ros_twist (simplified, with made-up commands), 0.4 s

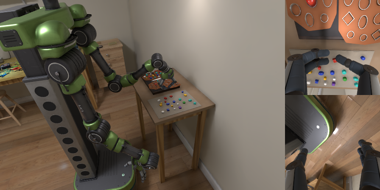R 257 -248 456, -29 8 -95, 73 -63 -28, 126, tips 0 -75 146, 12 74 147, -12 74 147. L 568 118 832, -3 0 -100, 99 11 -3, 14, tips 0 16 129, 12 -15 130, -12 -15 130. Base. Camera 329 -868 1505, 5 81 -58, 99 -12 -9

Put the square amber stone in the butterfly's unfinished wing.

right_twist: {linear: {x: 0.000, y: 0.000, z: 0.000}, angular: {x: 0.00, y: 0.00, z: 0.00}}
right_gripper: {position: 0.126}
right_thumb: {thumb_x: 0.000, thumb_y: 0.000, thumb_z: 0.000}
right_index: {index_x: 0.000, index_y: 0.000, index_z: 0.000}
right_middle: {middle_x: 0.000, middle_y: 0.000, middle_z: 0.000}
left_twist: {linear: {x: -0.099, y: -0.165, z: -0.058}, angular: {x: 0.00, y: -0.05, z: -0.41}}
left_gripper: {position: 0.014}
left_thumb: {thumb_x: 0.000, thumb_y: 0.000, thumb_z: 0.000}
left_index: {index_x: 0.000, index_y: 0.000, index_z: 0.000}
left_middle: {middle_x: 0.000, middle_y: 0.000, middle_z: 0.000}
cmd_vel: {linear: {x: 0.000, y: 0.000}, angular: {z: 0.000}}
